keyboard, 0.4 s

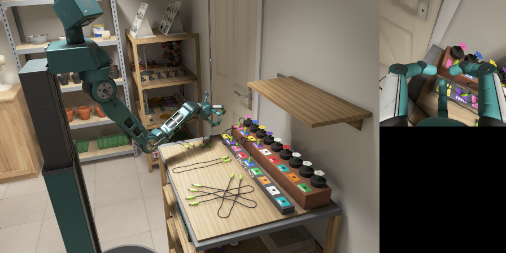R 138 667 1521, 83 46 30, 31 5 -95, 26, tips 0 -22 137, 19 11 136, -19 11 137. Base. Camera 808, -2 43 90, 100 5 0

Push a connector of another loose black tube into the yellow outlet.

> a51 f36 w28 k7 q11 j21
